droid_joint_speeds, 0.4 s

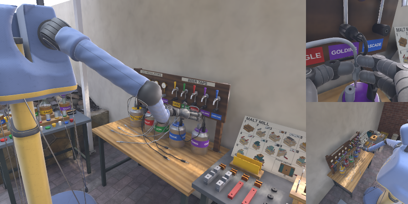R joints 46 53 -89 86 48 -48 158, 933 -535 308, 90 -39 -19, -40 -92 -1, 5, tips 0 -16 159, 15 8 160, -15 14 161. Torso joints 938. Base. Camera -208 -1355 845, 61 73 -31, 77 -63 2

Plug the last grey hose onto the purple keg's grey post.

[-0.07, -0.06, 0.14, -0.08, -0.06, 0.05, -0.02, 1.00, 0.000, 0.000, 0.000, 0.000, 0.000, 0.000, 0.000, 0.000, 0.000, 0.001, 0.000, 0.000, 0.000]
